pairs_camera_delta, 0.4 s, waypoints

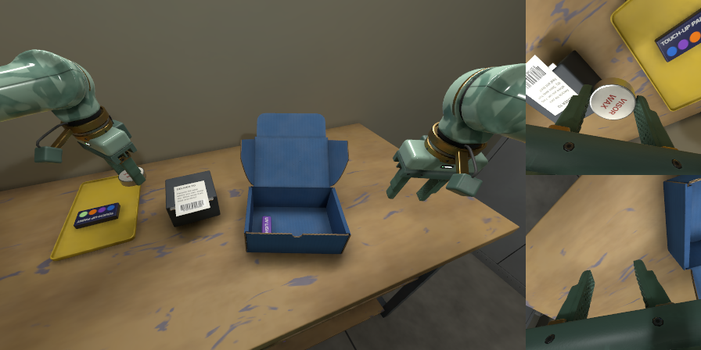R 294 36 434, 2 64 77, -100 -6 7, 50. L -299 -2 480, 7 67 74, -87 -32 38, 53. Base. Head 0 40. Camera 454, 0 -76 -64

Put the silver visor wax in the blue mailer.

R: position x=+0 y=+0 z=+0 rotation rx=+0.0 ry=+0.0 rz=+0.0 | L: position x=+150 y=+26 z=-26 rotation rx=-0.7 ry=-8.8 rz=-8.3 grip=-3 | base forward=+0 left=+0 turn_left=+0.0 | head pan=-0.2 tilt=+0.0
